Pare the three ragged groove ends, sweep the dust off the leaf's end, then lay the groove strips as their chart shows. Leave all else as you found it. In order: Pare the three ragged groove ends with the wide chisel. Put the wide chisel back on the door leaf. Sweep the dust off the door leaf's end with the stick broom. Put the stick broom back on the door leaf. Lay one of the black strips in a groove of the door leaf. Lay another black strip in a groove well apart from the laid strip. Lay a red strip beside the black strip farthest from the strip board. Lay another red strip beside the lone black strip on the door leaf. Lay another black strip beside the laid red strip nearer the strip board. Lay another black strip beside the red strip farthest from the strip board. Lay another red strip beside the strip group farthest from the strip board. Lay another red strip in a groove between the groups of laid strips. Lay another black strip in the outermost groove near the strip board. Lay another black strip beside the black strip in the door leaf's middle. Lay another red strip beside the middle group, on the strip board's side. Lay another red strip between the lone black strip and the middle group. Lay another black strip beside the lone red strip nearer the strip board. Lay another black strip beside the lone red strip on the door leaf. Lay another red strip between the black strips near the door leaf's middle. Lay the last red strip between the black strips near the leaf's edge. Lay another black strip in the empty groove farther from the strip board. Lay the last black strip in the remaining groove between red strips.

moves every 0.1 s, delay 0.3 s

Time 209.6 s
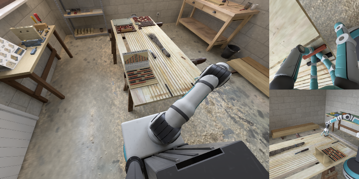C557 R669696389501600509403503476011t500486646i589471645m508510646r491510645l410471645e599587325 E485556

Rr499501500
Rt500500499m502501500
Rt500499500m502502501r498501500
Rt500499500m503502501
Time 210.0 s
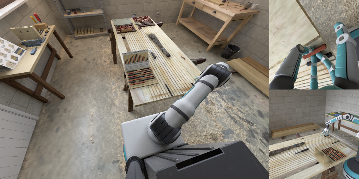C557 R668696389501600509403503476014t500484647i589471645m508511646r491512645l410471645e598587325 E485556

hold
Rr501500500
R499498499r501499500
hold
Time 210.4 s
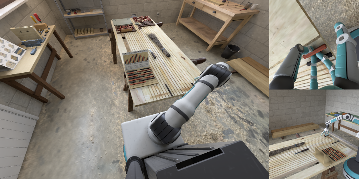C557 R668696389501600509403503476016t500483646i589471645m509512646r489512645l410471645e598587325 E485556

hold
Ri502500499l499500499
Rm500501500
R499498499
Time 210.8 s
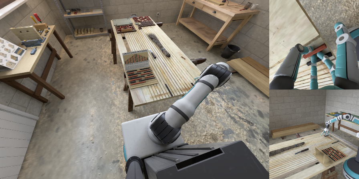C557 R668696389501600509403503476017t500483646i589471645m511513646r490512645l410471645e598587325 E485556

R499497499
R499495499i503499499r500501500l496499499
R499491499t500499500i511496493r499502500l488496494
R498487499i513495492r499502501l488496493
